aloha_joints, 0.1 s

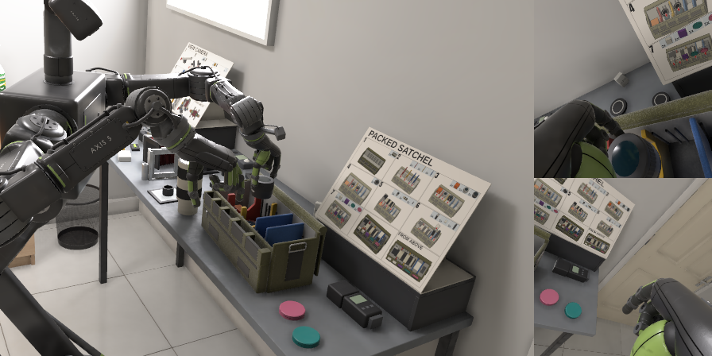R joints 71 85 -37 121 86 -78 26, 422 -352 367, 17 3 -99, 97 17 17, 45, tips 15 6 124, 15 87 125, 6 44 74, -10 40 66, -21 39 60. L joints 97 19 -92 88 66 -106 113, 540 93 228, -5 -4 -100, -66 -75 6, 36, tips 15 -12 124, 15 -81 126, 6 -45 62, -10 -42 56, -22 -42 51. Torso joints 431. Base. Camera 425 -1317 814, 8 92 -38, 99 -4 12
[1.691, 0.325, -1.602, 1.538, 1.157, -1.850, 1.979, 0.37, 0.015, -0.012, 0.124, 0.015, -0.081, 0.126, 0.006, -0.045, 0.062, -0.010, -0.042, 0.056, -0.022, -0.042, 0.051, 1.236, 1.487, -0.638, 2.111, 1.499, -1.358, 0.461, 0.47, 0.015, 0.006, 0.124, 0.015, 0.087, 0.125, 0.006, 0.044, 0.074, -0.010, 0.040, 0.066, -0.021, 0.039, 0.060, 0.431, 0.000, 0.000, 0.000]

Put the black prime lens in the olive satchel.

[1.707, 0.176, -1.672, 1.320, 1.208, -1.817, 2.040, 0.22, 0.017, -0.033, 0.121, 0.017, -0.060, 0.122, 0.006, -0.045, 0.062, -0.010, -0.042, 0.057, -0.021, -0.041, 0.051, 1.237, 1.487, -0.638, 2.113, 1.499, -1.359, 0.463, 0.47, 0.015, 0.005, 0.124, 0.015, 0.087, 0.125, 0.006, 0.044, 0.074, -0.010, 0.040, 0.065, -0.022, 0.039, 0.060, 0.431, 0.000, 0.000, 0.000]
